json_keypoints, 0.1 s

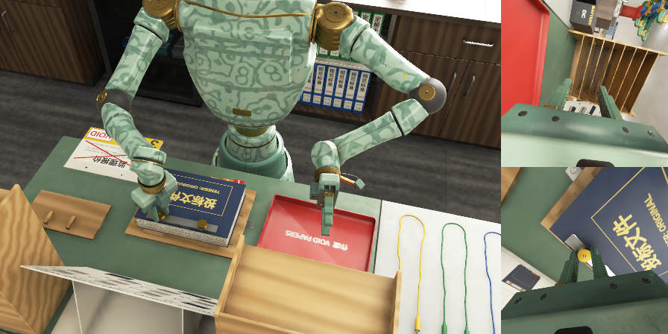R 544 -141 79, 0 -1 -100, -84 54 0, 23. L 541 301 143, 97 10 -20, 20 1 98, 50. Base. Camera 1254 255 1147, -65 -13 -75, -20 98 0
{"right": {"points": [544.1, -140.9, 199.4, 561.9, -153.2, 79.4, 525.6, -129.7, 79.4]}, "left": {"points": [423.6, 288.7, 167.1, 547.6, 301.1, 177.4, 533.7, 300.4, 109.0]}, "base": [0.0, 0.0, 0.000]}

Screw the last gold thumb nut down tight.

{"right": {"points": [543.2, -140.5, 197.8, 547.4, -149.7, 77.8, 537.7, -132.2, 77.9]}, "left": {"points": [423.5, 288.6, 167.3, 547.5, 300.9, 177.7, 533.6, 300.3, 109.2]}, "base": [-0.1, 0.0, 0.000]}
